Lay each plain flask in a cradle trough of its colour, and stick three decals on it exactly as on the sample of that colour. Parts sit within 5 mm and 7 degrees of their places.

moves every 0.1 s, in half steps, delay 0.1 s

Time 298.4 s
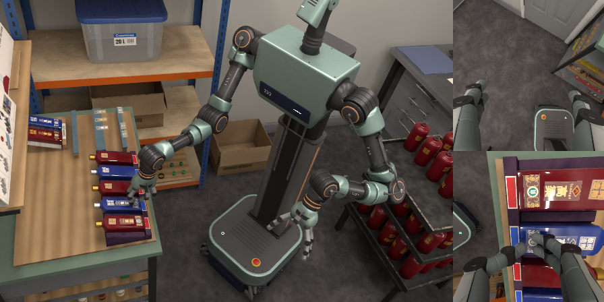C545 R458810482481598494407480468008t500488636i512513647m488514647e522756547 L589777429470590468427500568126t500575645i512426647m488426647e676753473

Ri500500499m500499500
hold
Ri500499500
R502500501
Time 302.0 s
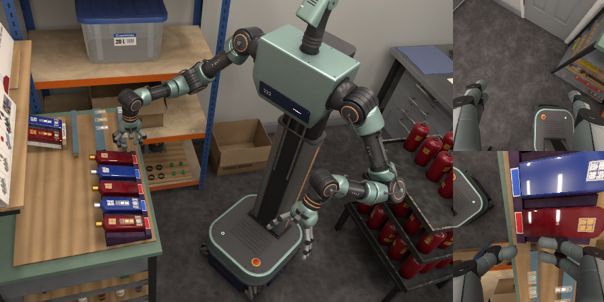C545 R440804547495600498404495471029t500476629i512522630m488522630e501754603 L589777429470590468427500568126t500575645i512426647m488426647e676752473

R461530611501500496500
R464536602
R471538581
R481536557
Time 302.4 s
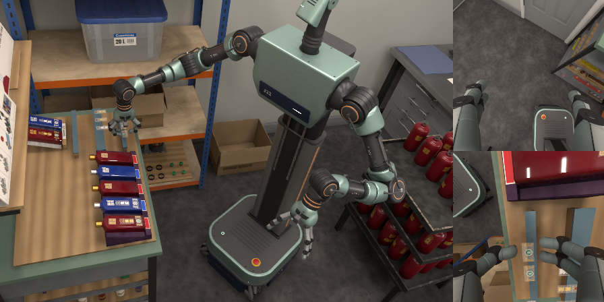C545 R430812573498600499404497471031t500476629i512523630m488523630e497745618 L589777429470590468427500568126t500575645i512426647m488426647e676752473

R492524529
hold
hold
hold
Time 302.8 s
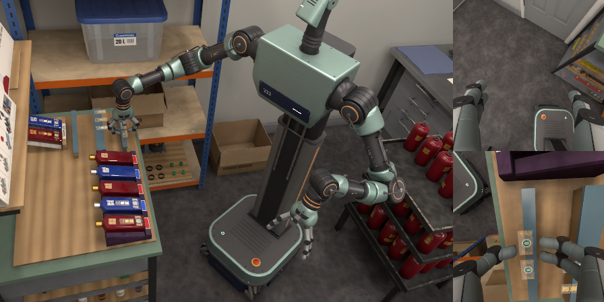C545 R428816578497600499404497471031t500476629i512523630m488523630e497744620 L589777429470590468427500568126t500575645i512426647m488426647e676752473

R502498501
hold
R502506501501500498500
R503514499
R503514499
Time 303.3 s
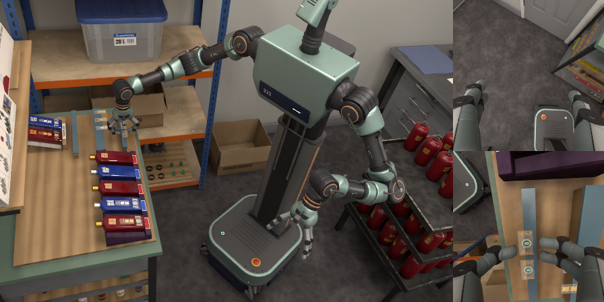C545 R428817578498600499404498472031t500476629i512523630m488523630e497744619 L589777429470590468427500568126t500575645i512426647m488426647e676752473

R502510501
hold
hold
hold
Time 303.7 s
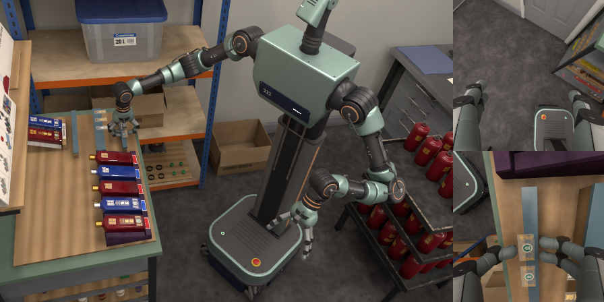C545 R429819578498600499404498471031t500476629i512523630m488523630e497746618 L589777429470590468427500568126t500575645i512426647m488426647e676752473

hold
hold
R503498499
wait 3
Rt500505500i500495500m500495500
hold
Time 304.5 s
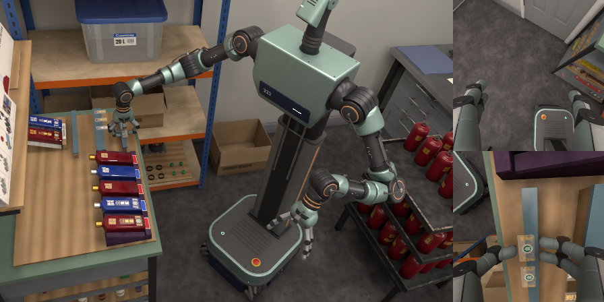C545 R429819578498600499404498471031t500476629i512523630m488523630e497746618 L589777429470590468427500568126t500575645i512426647m488426647e676752473

R500498500
Rt500498500i500495500m500495500
R498498499501500498500t500499500i500499500m500499500
R498498499t500501499
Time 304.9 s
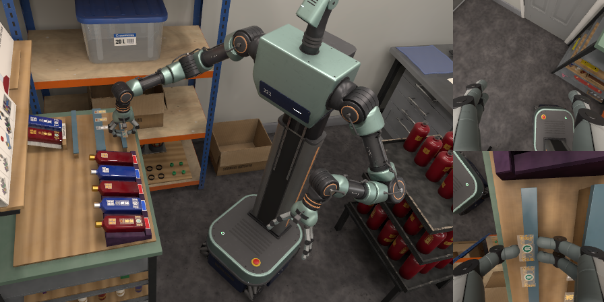C545 R429819578498600499404498471024t500478629i512519631m488519631e497746617 L589777429470590468427500568126t500575645i512426647m488426647e676752473

R498498499t500503499i500499499m500499499
hold
R497498501500500500500
Ri500499500m500499500
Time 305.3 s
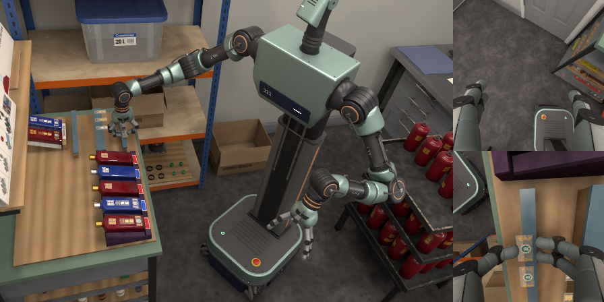C545 R428819578499600500404499471022t500478629i512518630m488518630e497746616 L589777429470590468427500568126t500575645i512426647m488426647e676752473

hold
Ri500499500
Rm500499500
hold
Rt500503500i500499500
R502500501500500500500t500504499
R504500501501500498500i500498499m500498499
R504500501502500494500i500498499m500498499
R506498502503500492500t500503500i500500501m500500501
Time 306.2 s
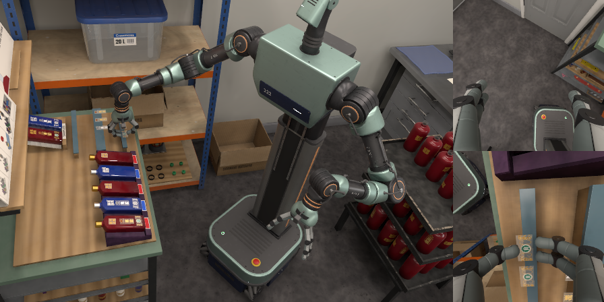C545 R428819578500600500404500471022t500479629i512518630m488518630e497746616 L589777429470590468427500568126t500575645i512426647m488426647e676753473

R505498504504500489500i500500501
R503498503504500487500t500503500i500499500m500499500
R504496501504500489500t500503499
R504496501503500492500
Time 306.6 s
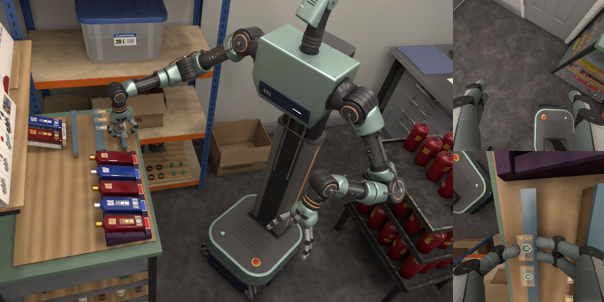C545 R428819578507600502404507471022t500480630i512519631m488519631e494746611 L589777429471590468427500568126t500575645i512426647m488426647e676752473

R504494501t500504498
R504492501501500498500t500504497
R504492501501500498500
Ri500497499m500497499
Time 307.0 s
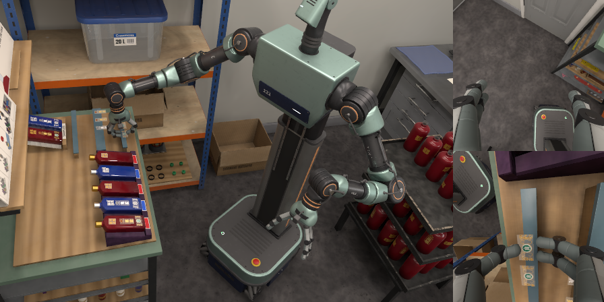C545 R428819578511599503405512472021t500481631i512519631m488519631e493746609 L588777429471590468427500568126t500575645i512426647m488426647e676752473

R504496501t500501498
hold
Rt500503500i500498499
R500498500501500498500t500500501
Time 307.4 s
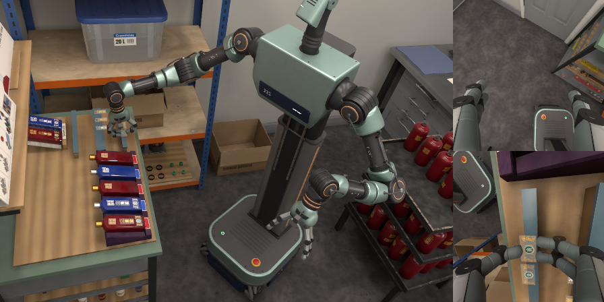C545 R429818578512599504405512472018t500483628i512519631m488517631e493746608 L589777429470590468427500568126t500575645i512426647m488426647e676752473

R498500499
R496500499501500498500i500497499
hold
R498498499499500502500
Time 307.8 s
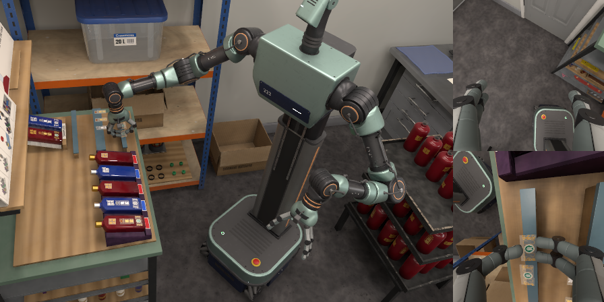C545 R428819578513599504405514472016t500483629i512517631m488516630e492746606 L589777429470590468427500568126t500575645i512426647m488426647e676752473

R500498500499500504500
hold
R501496503t500501500
Rm500499500
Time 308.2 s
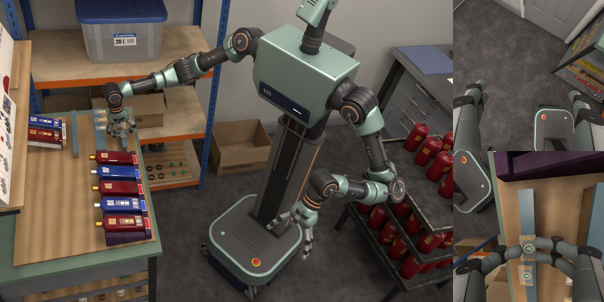C545 R428819577512599504405513472016t500483629i512516630m488516630e492746606 L589777429470590468427500568126t500575645i512426647m488426647e676752473

R502494501
R502490501499500502500
R504486501499500504500i500499500
R504482501498500506500
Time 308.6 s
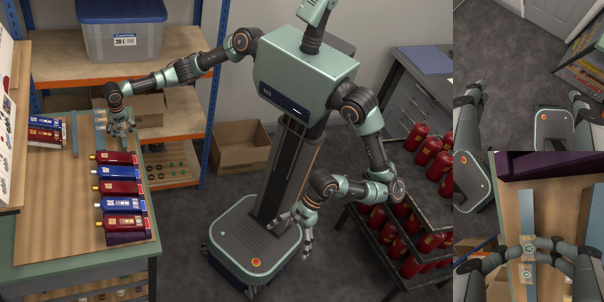C545 R427818577512599504405513472015t500483629i512516630m488516630e492746607 L589777429470590468427500568126t500575645i512426647m488426647e676752473

R504478501
R501484503499500502500
Rm500499500
hold
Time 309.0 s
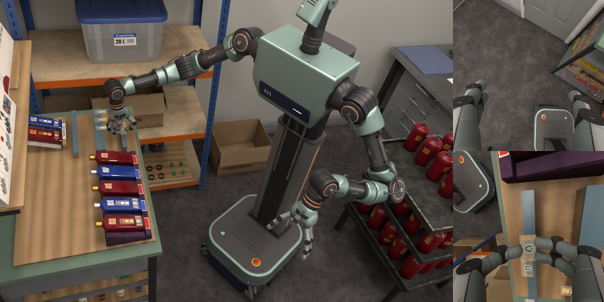C545 R428814578509600503405509472015t500483630i512516630m488516630e493745611 L589777429470590468427500568126t500575645i512426647m488426647e676752473

hold
R510480482499500504500
R518462459498500506500
R526458433497500508500
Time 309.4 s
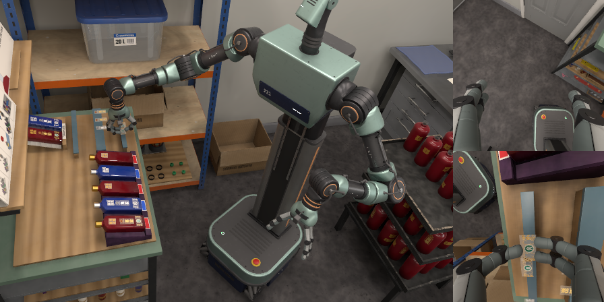C545 R428813576508600502404508472015t500483630i512516630m488515630e493745612 L589777429471590468427500568126t500575645i512426647m488426647e676752473

R535462408496500511500
R540470391497498516500
R542476385496498518500
R541482383494500517500
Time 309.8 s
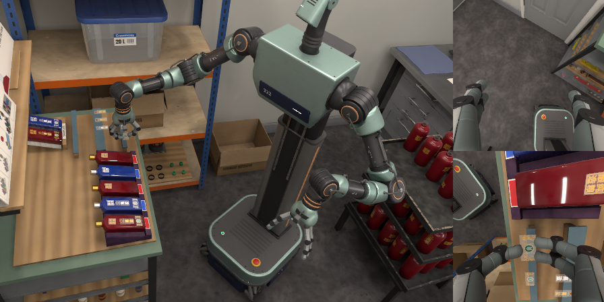C545 R434806561501600500404502471015t500483630i512516630m488515630e497750608 L589777429471590468427500568126t500575645i512426647m488426647e676752473

R541488383494500517500
R540494385494500517500
R541496383494500519500
R538502384494500519500
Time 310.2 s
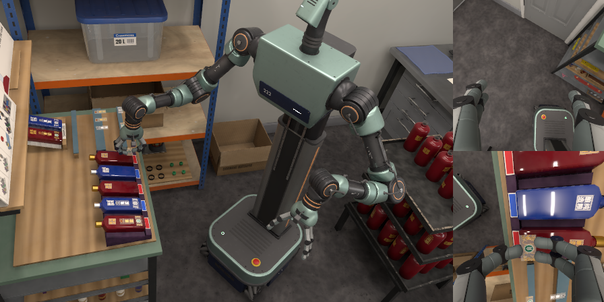C545 R443803534487599496405487471015t500483630i512516630m488515630e506760591 L589777429471590468427500568126t500575645i512426647m488426647e676752473

R537508388494498517500
R531518401496498513500
R521526416497500509500
R509532446498500506500
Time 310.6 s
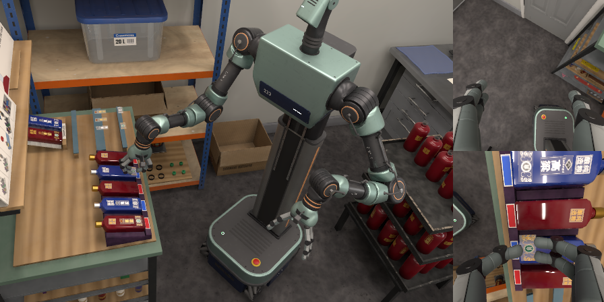C545 R450805512477597493407476471015t500483630i512516630m488515630e519764571 L589777429470590468427500568126t500575645i512426647m488426647e676752473

R501532471499500504500
R497530489
R494522498
R495516503
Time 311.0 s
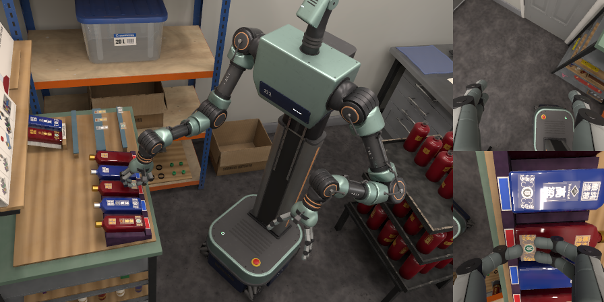C545 R451812501473596492408472472015t500483630i512516630m488515630e522764563 L589777429470590468427500568126t500575645i512426647m488426647e676752473

R497510503
R499504502
hold
hold
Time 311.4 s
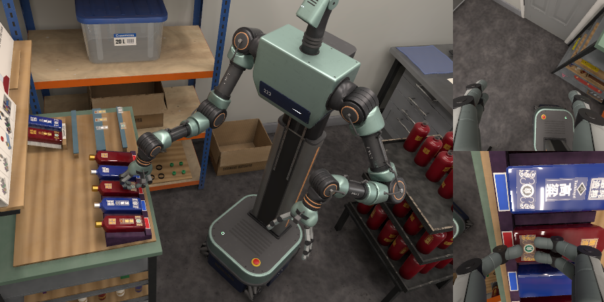C545 R451815501473596492408472472015t500483630i512516630m488515630e521764563 L589777429470590468427500568126t500575645i512426647m488426647e676752473

hold
hold
R499500502
R499500504
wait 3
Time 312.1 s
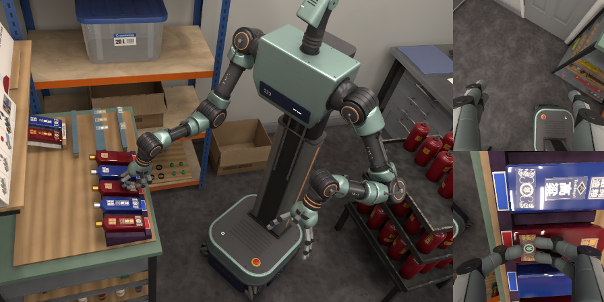C545 R450815501473596492408472472015t500483629i512516630m488515630e521764564 L589777429470590468427500568126t500575645i512426647m488426647e676752473

hold
R499498502t500499500i500501500m500501500
R497498501t500497500i500503500m500503500
R497498501499500502500t500496500m500504500
R500496500498500506500i500503500
R504496501497500509500t500497500
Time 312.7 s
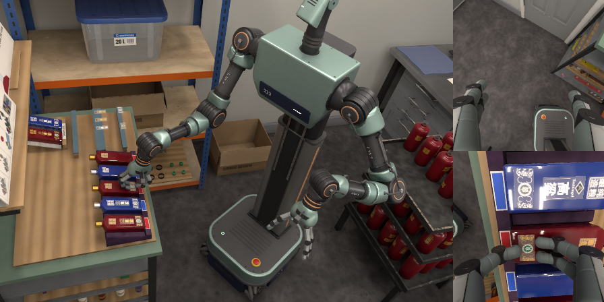C545 R450815501472596492409471472019t500481629i512518630m488518630e521763564 L589777429470590468427500568126t500575645i512426647m488426647e676752473

R503496503494500517500
R503496503492500523500
R503496503
R501498503498500506500
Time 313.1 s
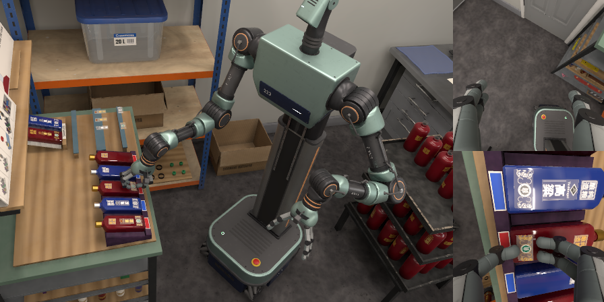C545 R450814501460591488413459473023t500479629i512519630m488519631e527766566 L589777429470590468427500568126t500575645i512426647m488426647e676752473

Rt500500501
hold
hold
R499494502502500494500t500499500i500502500m500501500
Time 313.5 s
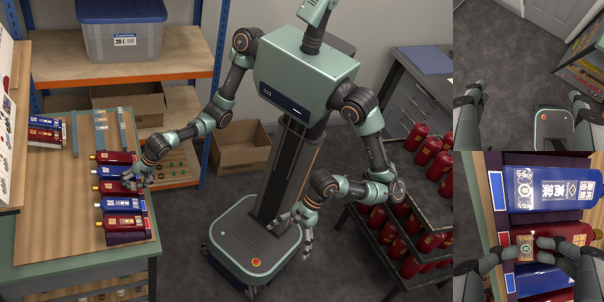C545 R450814501460591487413458473023t500479629i512519630m488519631e528767567 L589777429470590468427500568126t500575645i512426647m488426647e676752473

R497490501503500491500t500498500
R501488503504500489500
R508490503503500491500m500501500
R508492503502500494500
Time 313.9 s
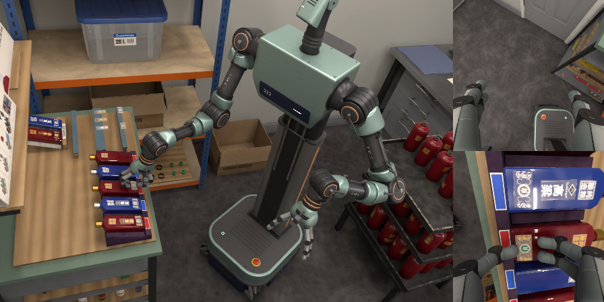C545 R450813501465593489411463472026t500477630i512521630m488520631e525765565 L589777429470590468427500568126t500575645i512426647m488426647e676752473

hold
hold
Rt500501500
Rt500500506
Rt500510506
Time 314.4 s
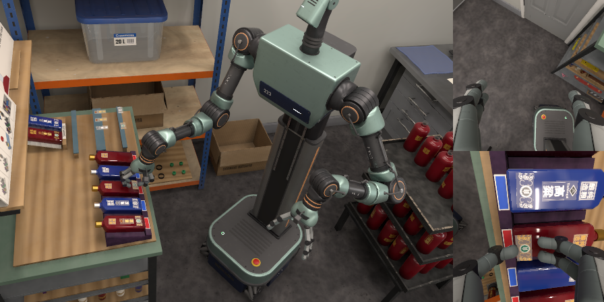C545 R451812501467594490410466472027t500477630i512521630m488521631e525765565 L589777429470590468427500568126t500575645i512426647m488426647e676752473

hold
hold
hold
hold
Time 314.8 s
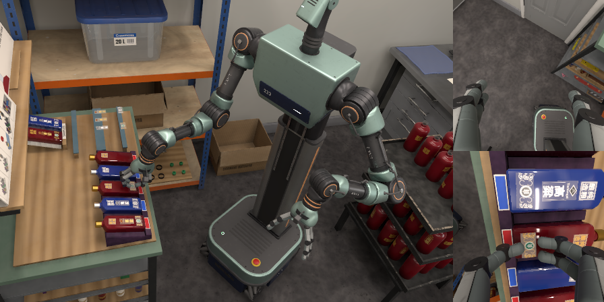C545 R451812501467594490410466472018t500486636i512521630m488521631e525765565 L589777429470590468427500568126t500575645i512426647m488426647e676752473

hold
hold
hold
hold
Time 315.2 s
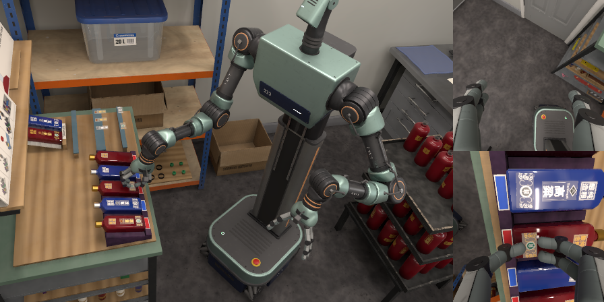C545 R451812501467594490410466472017t500487636i512521630m488521631e525765565 L589777429470590468427500568126t500575645i512426647m488426647e676752473

hold
R501502503
R501504503
R503504503
R503502503
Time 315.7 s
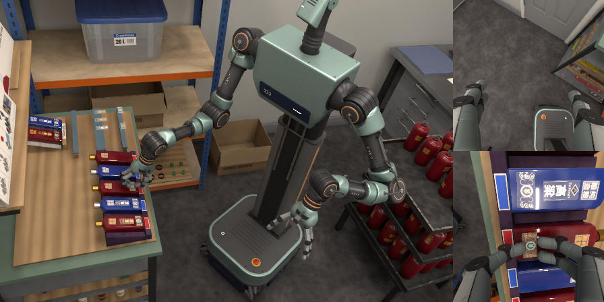C545 R451813501467594490410466472017t500487636i512521630m488521631e525765565 L589777429470590468427500568126t500575645i512426647m488426647e676752473

hold
hold
Ri500491503m500491503
hold
Ri500491503m500491503
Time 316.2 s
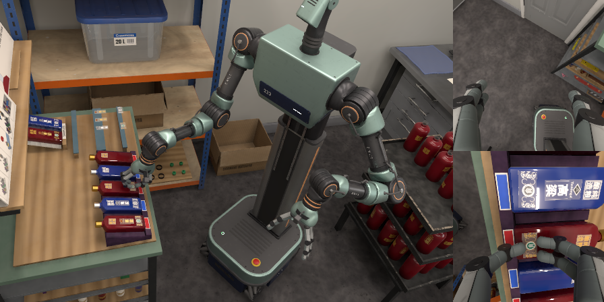C545 R451813502467594490410466472015t500487636i512520631m488520631e525765565 L589777429470590468427500568126t500575645i512426647m488426647e676752473

Ri500491503m500491503
Ri500491502m500491502
Ri500491502m500492502
Ri500496503m500496503
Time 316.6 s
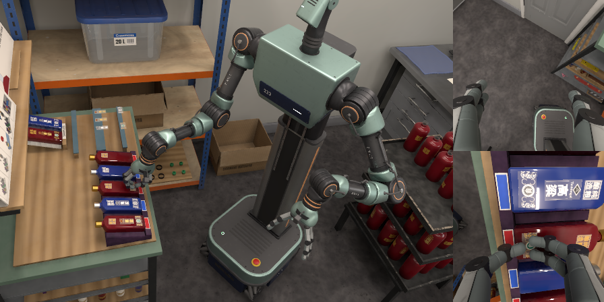C545 R451813502467594490410466472004t500487636i512509636m488508636e525765565 L589777429470590468427500568126t500575645i512426647m488426647e676752473

Ri500500504m500500504
Ri500503505m500502505
hold
Ri500505505m500504505
